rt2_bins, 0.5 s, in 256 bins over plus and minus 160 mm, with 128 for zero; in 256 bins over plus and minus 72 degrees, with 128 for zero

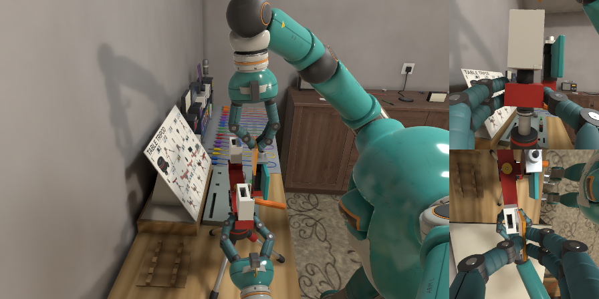R 429 113 479, -11 -1 -99, -99 -11 11, 0, tips 0 -8 144, 12 7 146, -12 7 146. L 443 124 276, 18 -92 34, -98 -19 0, 35, tips 0 27 145, 12 -26 146, -12 -25 146. Base. Camera 453 655 747, 6 -88 -47, -100 -8 1

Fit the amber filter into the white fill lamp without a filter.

0 131 132 100 128 128 128 255 128 128 128 128 128 128 128 128 128 128 128 128 128 128 128 213 128 128 128 128 128 128 128 128 128 128 128 128
